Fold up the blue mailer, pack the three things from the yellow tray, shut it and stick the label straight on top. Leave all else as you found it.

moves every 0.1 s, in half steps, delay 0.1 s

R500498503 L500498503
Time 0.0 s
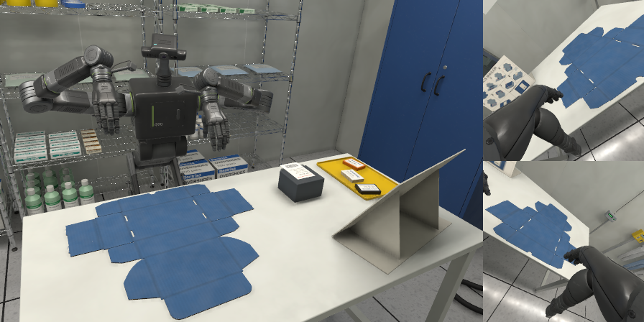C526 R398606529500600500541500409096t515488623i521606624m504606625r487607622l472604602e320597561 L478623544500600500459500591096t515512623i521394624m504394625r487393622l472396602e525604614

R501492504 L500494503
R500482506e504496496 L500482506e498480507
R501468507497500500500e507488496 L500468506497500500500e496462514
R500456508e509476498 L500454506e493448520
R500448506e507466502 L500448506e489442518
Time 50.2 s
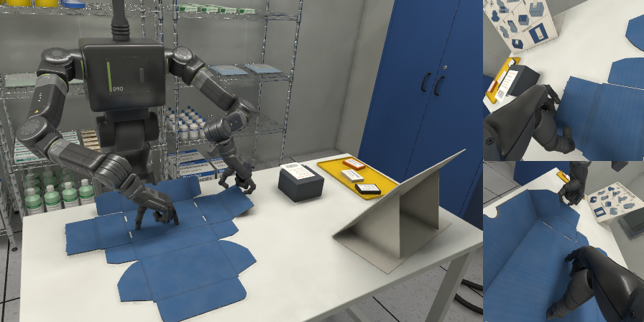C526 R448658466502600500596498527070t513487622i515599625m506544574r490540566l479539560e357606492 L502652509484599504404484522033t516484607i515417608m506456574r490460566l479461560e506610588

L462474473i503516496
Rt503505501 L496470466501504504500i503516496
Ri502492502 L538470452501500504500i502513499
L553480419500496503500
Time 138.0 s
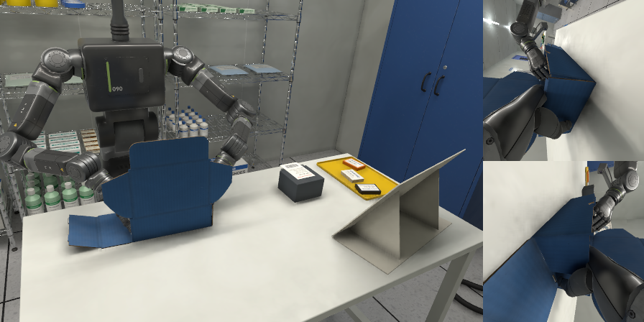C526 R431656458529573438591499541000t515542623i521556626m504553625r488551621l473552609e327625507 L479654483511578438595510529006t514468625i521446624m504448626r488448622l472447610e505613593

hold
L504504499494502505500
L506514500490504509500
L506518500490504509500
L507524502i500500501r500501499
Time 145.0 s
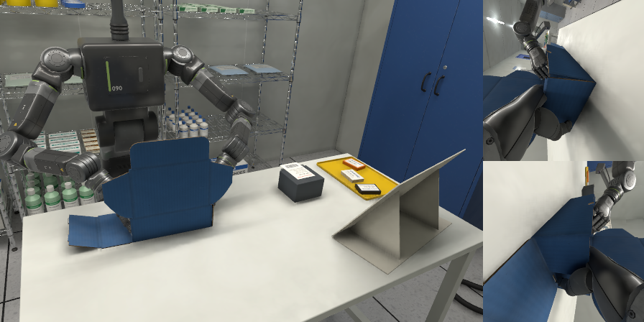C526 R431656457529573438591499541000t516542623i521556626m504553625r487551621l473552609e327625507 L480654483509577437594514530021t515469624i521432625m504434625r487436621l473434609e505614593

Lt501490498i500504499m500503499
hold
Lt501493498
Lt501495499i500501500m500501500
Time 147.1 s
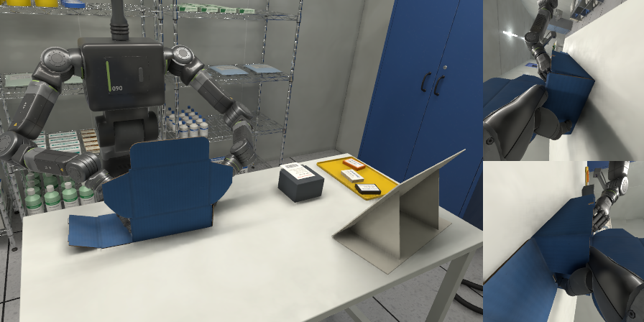C526 R431656457529573438591499541000t516542623i521556626m504553625r488551621l473552609e327625507 L480654483497575434595523522020t515468624i521431625m504435625r487437622l472437609e503616593

Lt501499500i500501500
Lt501492498i500505499m500502499r500501500
Lt501485495i500509498m500505498r500503499
Lt502479492i500510497m500507497r500504499
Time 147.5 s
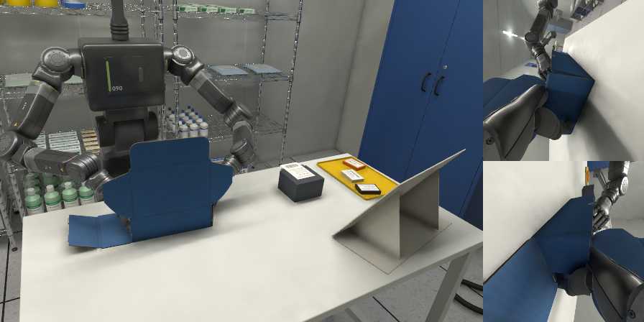C526 R431656457529573438591499541000t516542623i521556626m504553625r488551621l473552609e327625507 L480654483497575434595523522018t515467624i521433625m504435625r487437622l472437609e503616592

Li500508498
L501518499i500505499m500504499
hold
hold
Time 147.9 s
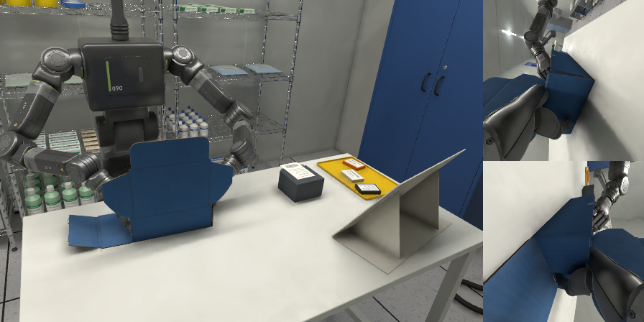C526 R431656457529573438591499541000t516542623i521556626m504553625r488551621l473552609e327625507 L480654483498575434595523522012t515465623i521438624m504439624r487439621l472437609e503616593

Li499505499r501503499
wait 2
L501516499t503477490i500507497m501505498r500503499
L501512499t505465482i500514495m501508497r500504498
Lt505464480i500515494m501509496r500505498
Lt505463480i499515495m500510496l500502500
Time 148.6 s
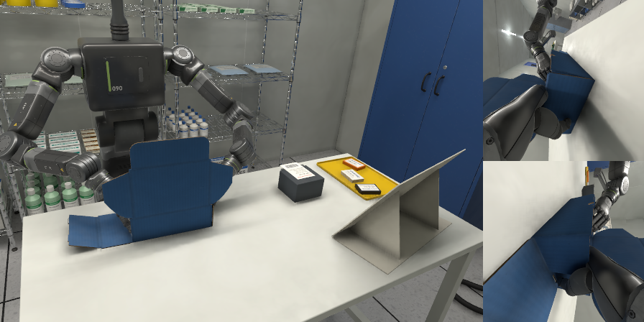C526 R431656457529573438591499541000t516542623i521556626m504553625r488551621l473552609e327625507 L481654483498576435595522523010t515464623i521439624m504440624r488440621l472437609e503616593

Lt505463480i499515495
hold
Lt506463479i500513495m501508497
Ll501503499
hold
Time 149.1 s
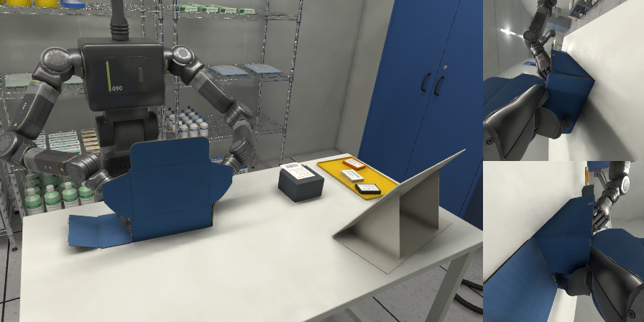C526 R431656457529573438591499541000t516542623i521556626m504553625r488551621l473552609e327625507 L481654483499576435595522523008t515463623i521441624m504441624r487440621l472438609e503616593

hold
L501510499
L501508499
hold
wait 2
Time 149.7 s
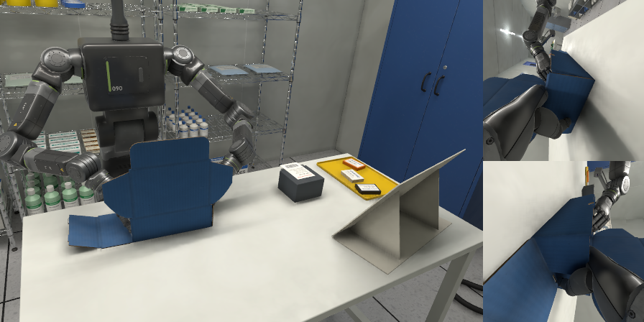C526 R431656457529573438591499541000t516542623i521556626m504553625r488551621l473552609e327625507 L481654483499576435595521523007t515463623i521441623m505441624r487441621l473439609e503616593

hold
hold
L500514497
L500522497
L500528497
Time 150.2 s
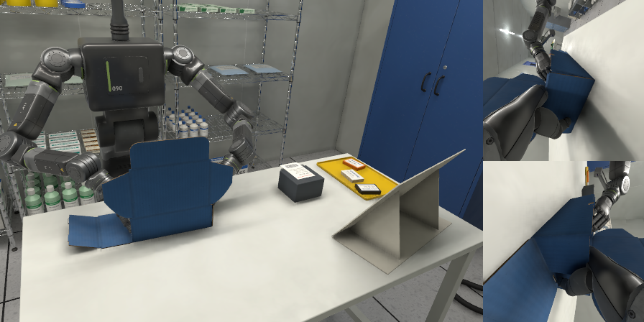C526 R431656457529573438591499541000t516542623i521556626m504553625r488551621l473552609e327625507 L481654483499576435595521523006t516463623i521442623m505442624r488441621l473439609e503616593

L500534497497504503500
Li499514494m500507496
L500534497
hold
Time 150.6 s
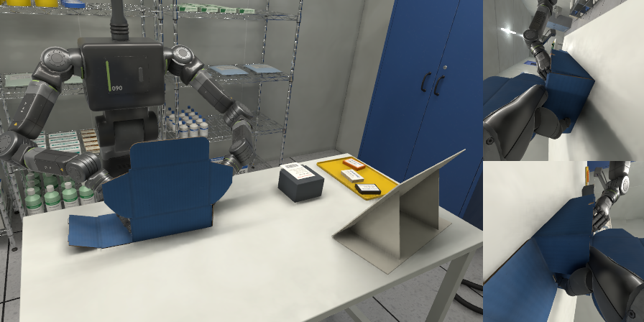C526 R431656457529573437591499541000t516542623i521556626m504553625r487551621l473552609e327625507 L481654483499576435595522524006t515463623i522442623m504442624r487441621l473439609e503616593

hold
L500526497497502497500
L500516497499500493500
L500508497500498492500
L499502496500496492500
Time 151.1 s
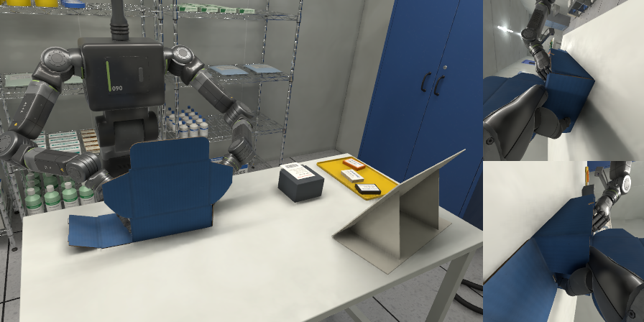C526 R431656457529573438591499541000t516542623i521555626m504553625r488551621l473552609e327625507 L481654483501577436595519525005t515462623i522442623m504442623r487441621l473439609e503615593

L499500496497496494500t505464480i498515494m500509497l500502500
hold
Lt505464480i499517493m500511496
hold
hold
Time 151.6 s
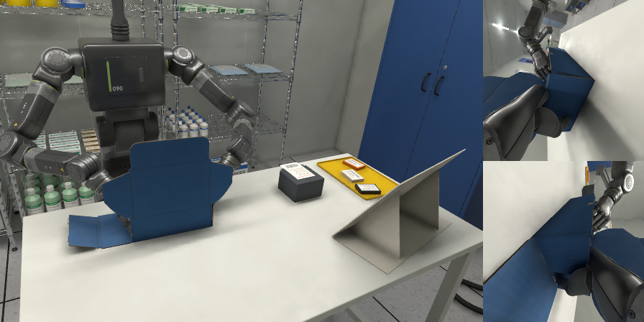C526 R431656457528573438591499541000t516541623i521555626m504553625r488551621l473552609e327625507 L481654483504577437595517526004t515460623i521442624m504442624r487441621l472439609e504614593

L500510494t504468484i499514495m501510496l501503499
L500520494497500500500t503472487i499512496m501509497r500503499
L500530494496500501500t503475489i499510496m501508497r500502500e494512503
L502538496t502477490i499509497m501507497l500502500
L502538496497500500500t503477490i499507497m500506497l500501500
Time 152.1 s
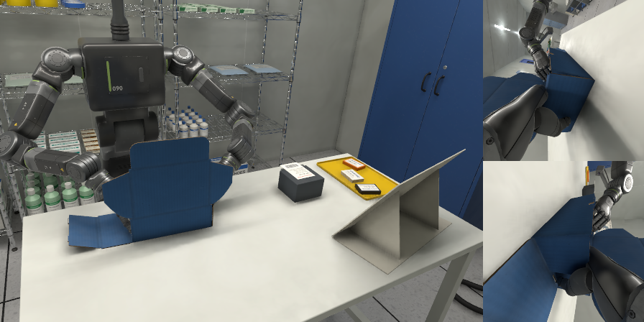C526 R431656457528573437591500541000t516542623i521556626m504553625r488551621l473552609e327625507 L481654483503577436595518526004t515461624i521442624m504442625r487441621l473439609e504615593

L502538496t503478491i499507498m500505498
L502538496t503479492i500506498
Lt503480492
hold
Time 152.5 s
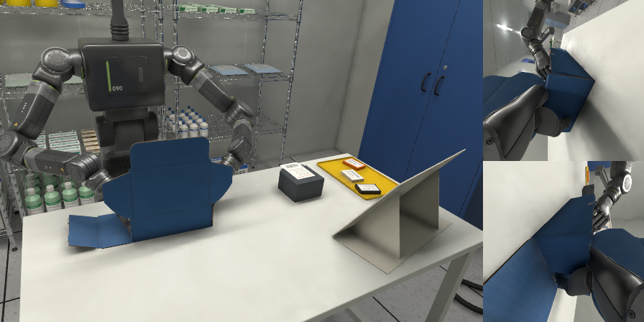C526 R431656457528573437591499541000t516542623i521556626m504553625r488551621l473552609e327625507 L481654483502577436594520526005t515462624i521442624m504442625r487441621l472438609e504615593

hold
Lt502484494i499504499m500504499
Lt502487495i500502499m500503499r500501500
Lt502489496
Lt502490497i500501500m501502499
Lt501491497
Li500501500
Lt501492498
Li500501500
Lt501493498i499500500
L502504493500500500500
hold
L502504493
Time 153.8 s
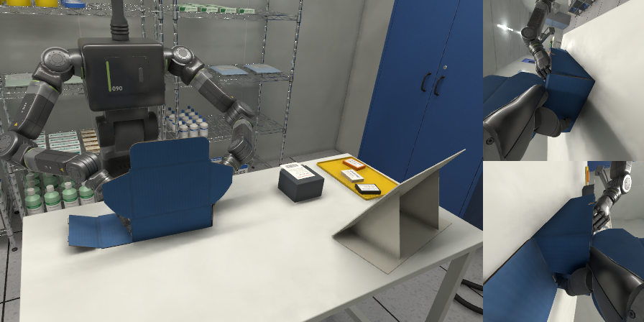C526 R431656457529573437591499541000t516542623i521556626m504553625r488551621l473552609e327625507 L481654483501578437594520526007t514463624i520441625m505442625r487440622l472438609e504614592

hold
hold
L500500497500500500500
hold
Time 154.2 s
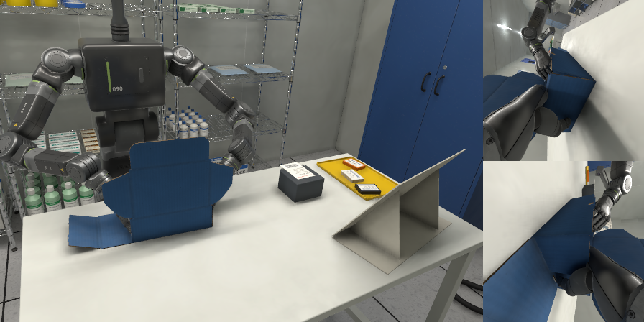C526 R431656457528573437591499541000t516541623i521555626m504553625r488551621l473552609e327625507 L481654483501577436594520526007t515463624i520441624m505442625r487440622l472438609e504615593

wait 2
Lt500494499i501500500m500502500l500501500
Lt500498500i501500500m500501500r500501500
Lt500501500i500499500m500499500r500499500l500499500
Li499499500l500499500
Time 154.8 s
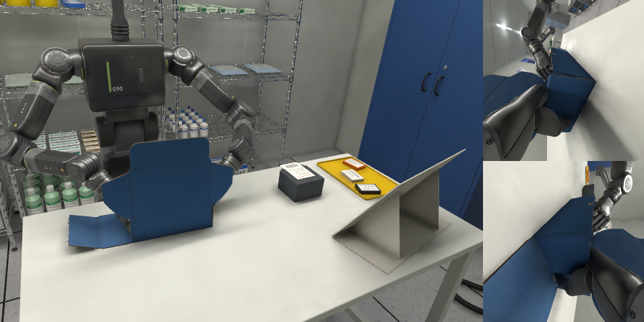C526 R431656457528573437591499541000t516541623i521555626m504553625r488551621l473552609e327625507 L481654483502577437595520526008t515463625i521440625m505441626r487440622l472438610e505614593

Lt500502499i499498500m500498499r500498500l500498500
Lt500502500i500498500m500498500r500497500l500497500
Lt500502500i500498500m500498500
hold
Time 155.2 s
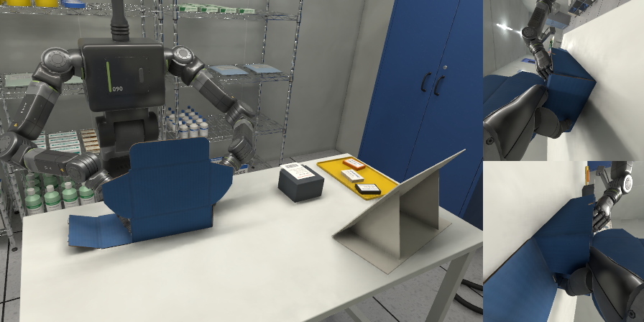C526 R431656457528573437591499541000t516541623i521555626m504553625r488551621l473552609e327625507 L481653483501577437594520526012t515465624i520438625m505439625r487438622l472436610e505614593

Li500499500m500500499
hold
hold
Li500501499
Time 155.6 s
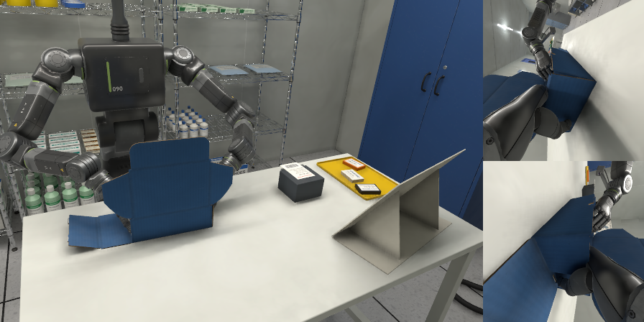C526 R431656457528573437591499541000t516541623i521555626m504553625r488551621l473552609e327625507 L481653483501577437594520526016t515467624i520435625m504436625r487436622l473434610e505614593

hold
Lm500502499
Li500502500
hold
L500510497499500499500
L499528499496500496500
L500538500496502496500m501502500
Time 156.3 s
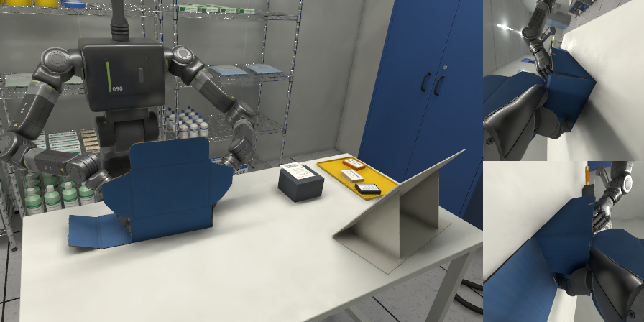C526 R431656457528573437591499541000t516541623i521555626m504553625r488551621l473552609e327625507 L481654483501577436594520526015t515467624i520436625m504437625r487436622l473434610e504614593

L501536501497502494500
L500536503m500501500
hold
Li499500500m499500500
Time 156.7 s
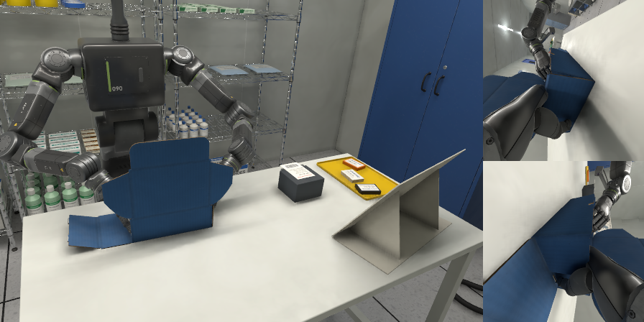C526 R431656457528573437591499541000t516542623i521556626m504553625r488551621l473552609e327625507 L481654483501577436594520526014t515467624i520437624m505438625r487436622l473434610e504615593

L500532500
hold
L500532500
hold
Li501500500m501500500
hold
Rt501509496
R495526491497500503500t501510496i500491497 L500524500
R496522493 L500516500495500491500
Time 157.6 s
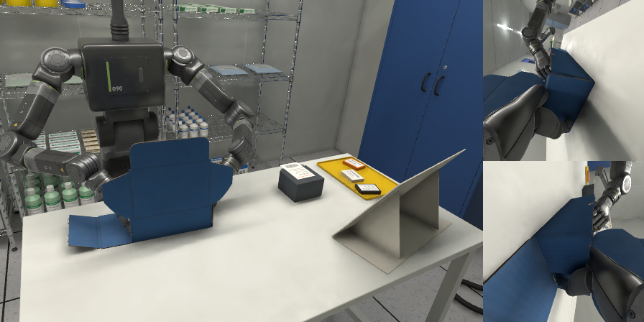C526 R431656457528573437591499541000t516542623i521556626m504553625r488551621l473552609e327625507 L481654483501578437594520526015t515467624i520437625m505437625r487436622l473434610e504615592

R497516494494498503500t501511496 L499508499495498491500
R497510494493498501500 L497502497495498491500m499500500
R499506496492498500500 L497500497
R500502497493498498500
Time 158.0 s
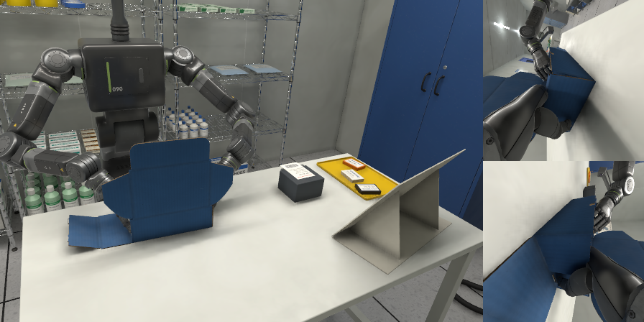C526 R431656457529571436591501542000t516542623i521556626m504553625r488551621l473552609e326625507 L481654483503578437595518527015t515467624i520437625m505437625r487436622l473434610e505614593

R500500497493500498500
hold
R499504499
hold
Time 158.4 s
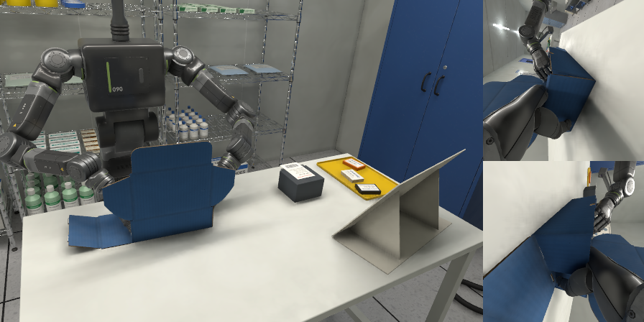C526 R432655457530569434591501542000t516541623i521556626m504553625r488551621l473552609e326625507 L481653483504577436595517526015t515467624i520437625m504437625r487436622l473434610e505614593

hold
R499508499
R499510499
hold
R496512498
hold
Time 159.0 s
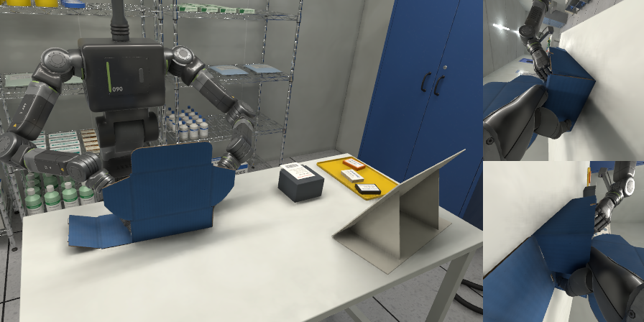C526 R432655457530569434591501542000t516541623i521556626m504553625r488551621l473552609e326626507 L481653483504577436595517526015t515467624i520437625m504437625r487436622l473434610e505614594

hold
hold
L500508497t500496500i501502501m500505500r501506500l500506500
L500510494
L500510494499498496500t500496500i501498500m499500500r500506500l500506500
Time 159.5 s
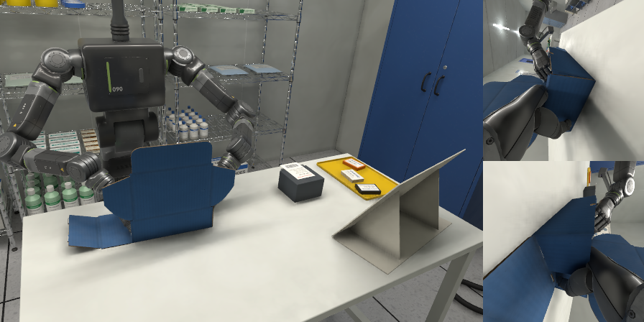C526 R432655457530569434591501542000t516541623i521556626m504553625r488551621l473552609e326625507 L481653482504577436595517526014t515466624i520437625m504438625r487437622l472435610e505614593

R499510499 Lt501496499i500502499m500502499r500502499l500502499
Lt502484494i499508498m500505498r500504498l500502499
Lt503474488i499515495m501509496r501506498l501503499
Lt504471486i499515495m501509496r501505498l501502500
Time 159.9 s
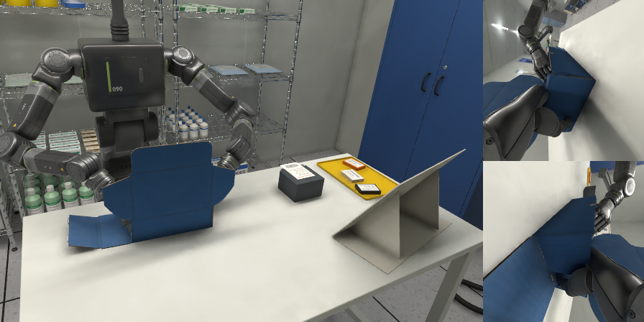C526 R431655457530569434591501542000t516541623i521555626m504553625r488551621l473552609e326625507 L481654482505577436595516526010t515463624i521439625m504439625r487440622l472439609e505614593

Li500511496r501505498l500503499
L500510497499500499500t503473487
hold
hold
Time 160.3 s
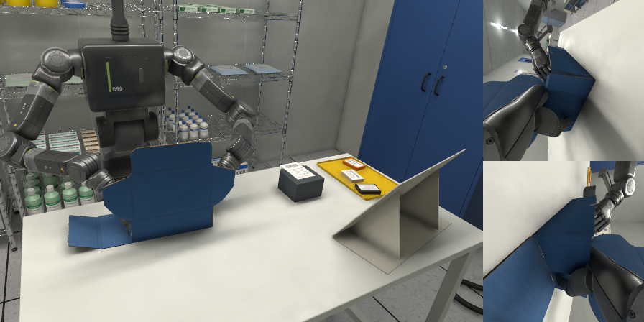C526 R432655457530569434591501542000t516541623i521555626m504553625r488551621l473552609e326625507 L481654482505577436595516527004t515461623i521442624m505442624r488441622l472439609e505614593

hold
L500518497497500500500t502476489i499509497m500506498r500504499
L500524497497500503500t502478490i499508497m500505498
L500532497497502503500t502480491i499507497r500503499l501502500
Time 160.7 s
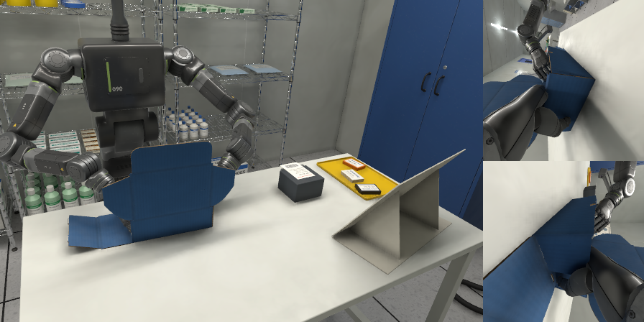C526 R431655457530569434591501542000t516541623i521555626m504553625r488551621l473552609e326625507 L481654482505577436595516526004t515461623i521442624m505442625r488441622l472440609e505614593

L500538497t503480492i499508497l500501500
L501538499497502500500t503481492i500507497
Lt503481493i500507498
Li500506498m500504499
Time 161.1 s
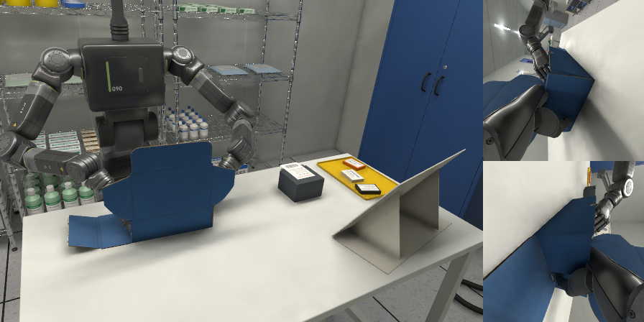C526 R431655457530569434591501542000t516541623i521555626m504553625r488551621l473552609e326625507 L481654482503577436595518526005t514462623i521443624m505442624r488441622l472439609e504615593

Lt503482493
hold
hold
R501504499t500506498i499495498m500498499 L500536497501494489500t504475489i500510496m500506497r500504499
R500498497t500499500i500499500m500499500 L497536494504488480500t505473488i500511496l500502500
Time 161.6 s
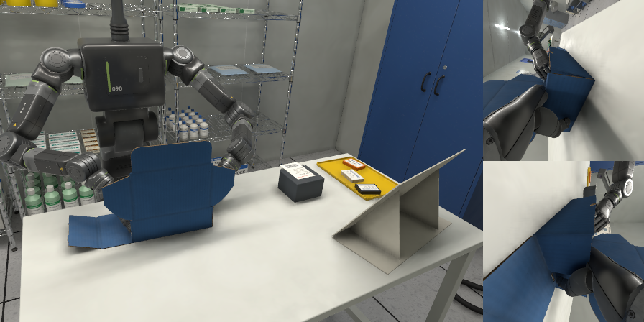C526 R431655457530569434591501542000t516541623i521555626m504553625r488551621l473552609e326625507 L481654482503577436595518526005t514462623i521443624m504442625r488441622l472439609e504615592

Ri500501500m500501500r500501500l500501500 L497536494506482473500m500507497
R500494497 L496536493506482473500t505474488i499512495r501505498e507486493
R496478504t500501500i500501500m500501500r500502500l500501500 L496536493507480472500l501503499
R491460511501502499500t500499500i500502500m500502500r500502500l500502500 L498532491507480475500
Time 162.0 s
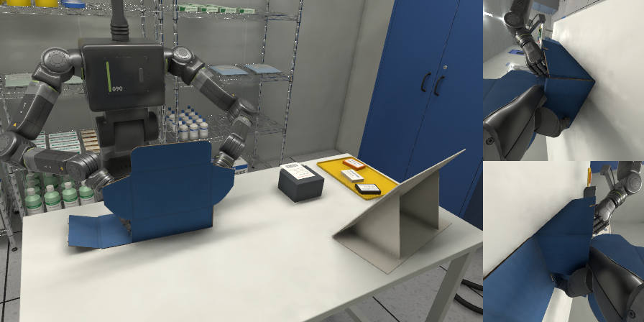C526 R431655457530569434591501542001t516539624i521556626m504554625r488552621l473553609e326625507 L481655482520578440593504536004t513461623i521442624m504442624r487441622l472440609e506611592

R488446514510514499500t499492500i500507500m500509500r500509500l500508500 L499532493506486483500
R488444514520528498500t499485500i500512500m500514500r500515500l499513501
R488442514531542496500t499482501i500516500m500514500r500518500l500521500
R485444511540552496500t499481500i500517499m500516500r500519501l500517501
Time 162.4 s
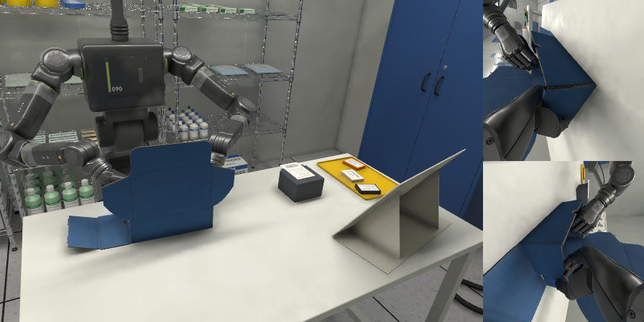C526 R428645460525572436594498534016t516532624i521563626m504562625r487561621l473561609e324625507 L481655481534576444589493544004t512462623i521443623m504443624r488442621l473442609e507610590

R479446503543560496500t500481500i500517499m500517500r500519500l500520500
R470450497543562496500t500481500i500517500m500519500r500519500l500518499
R461460490543562496500t500482500i500517500m500519500r500518500l501515497
R453468484544560495500t500483500i500517500m500519500r500516500l501513495
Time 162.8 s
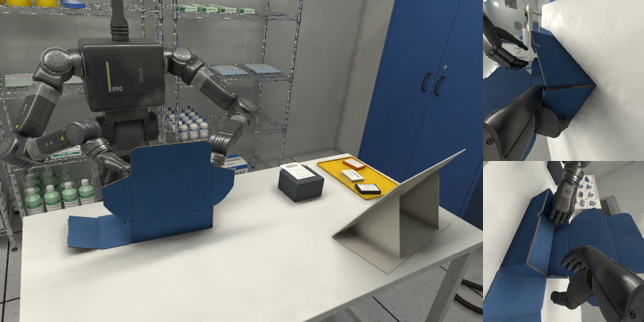C526 R424637462509585449600491502056t515511624i521583625m504581625r487582622l472584610e330626507 L481655481534575444589493544004t512462623i521443623m504443624r488442621l473442609e507610591

R450476478545560497500t500486498i500512499m500516499r500513500l500513494
R447480475544560498500i500508499m500510500r500508500l499508496
R446484473544560498500t500496499r500506500l499506497
R448486472540556496500m500501500
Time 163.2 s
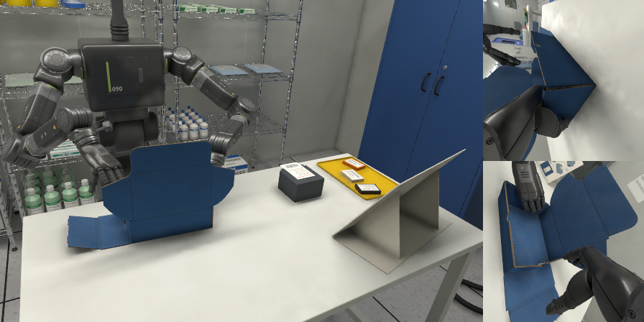C526 R413630461495598479589495455096t515490623i521602625m504605625r487604622l472602603e333625505 L481655481534575444589493544004t512462623i521443623m504443624r488442621l473442609e507610591

R467492481527538497500
R488498490
R502502496
hold
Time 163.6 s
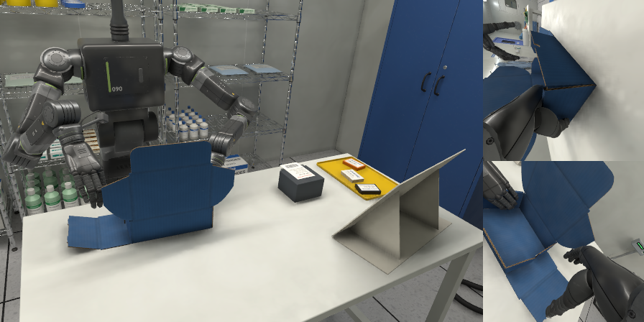C526 R405628458495600500574504432096t515488623i522605624m504606625r487607622l472605602e335624504 L481655481534575444589493544004t512462623i521443623m504443624r488442621l473442609e507610591

hold
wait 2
R503502494
hold
hold
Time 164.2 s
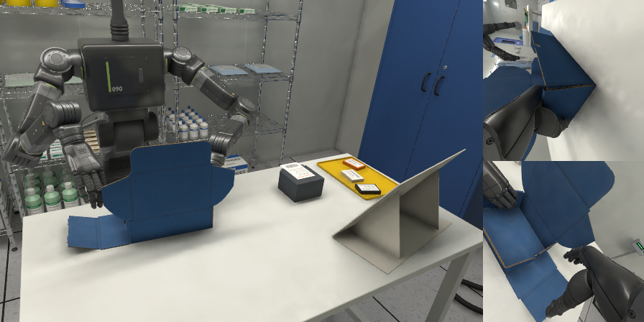C526 R405628458494600499574504433096t515488623i522605624m504606625r487607622l472605602e335624504 L481655481534575444589493544004t512462623i521443623m504443624r488442621l473442609e507610591

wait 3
Ri498500500m500487500r500495501l500499500
Ri496500500m500461491r500471499l501485506
Ri495500499m501444468r502440477l505454502
Ri496500500m502455454r503442451l507438478
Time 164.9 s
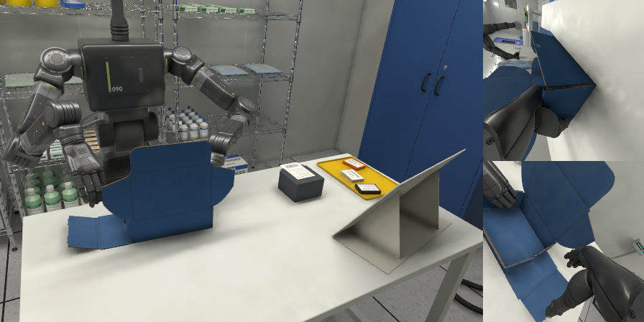C526 R405628458494600499574504433089t515488623i519606624m504577621r488586622l473594606e335624504 L481655481534575444589493544004t512462623i521443623m504443624r488442621l473442609e507610591

Rm502479461r499468449l505454454
Rr501492472l502482459
Rr501500490l500500479
Rr501501496l501500496
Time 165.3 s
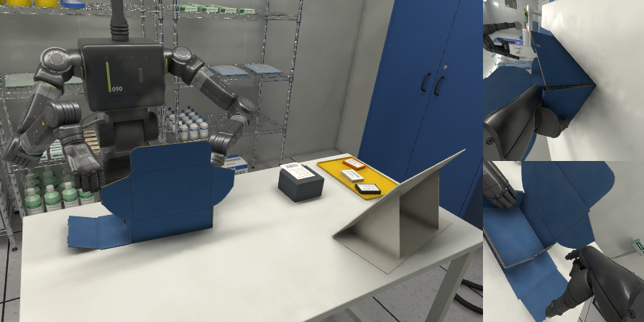C526 R405628458494600499574504433072t515488623i516605624m506544575r490539570l478538564e335624504 L481655481534575444589493544004t512462623i521443623m504443624r488442621l473442609e507610591

Rr500501497l501500498
hold
hold
hold
Rl500501499
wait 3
R454514485518506484500t500508502i499492502e466518522
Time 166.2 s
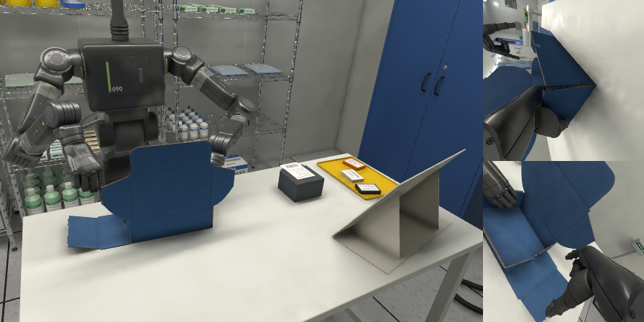C526 R405628458494600499574504433072t515488623i516605624m506544575r490540566l479539560e335624504 L481655481534575444589493544004t512462623i521443623m504443624r488442621l473442609e507610591

R406530474534514466500t500514502i499486502
R374554466545520454500t500515500i500484498
R387568470543520453500t500511496i500489494
R419594479537518461500t500509490i500490487
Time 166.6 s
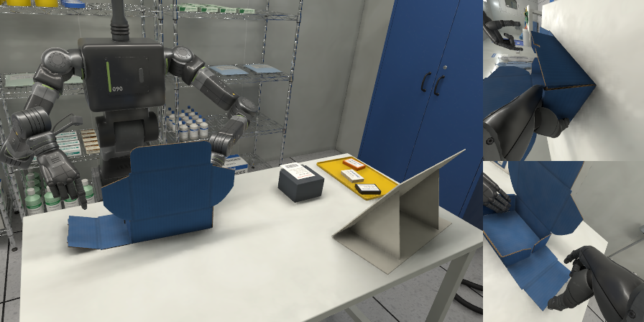C526 R392633456513598516569503428052t515501625i515591625m506544575r490540566l479539560e325629511 L481655481534575444589493544004t512462623i521443623m504443624r488442621l473442609e507610591

R460610488528512472500t501511484i501491485
R489614497516506485500t500508488i500497493
R501596499t500504492i501498495
R504560499t499502499i500498500m500500499r500500499
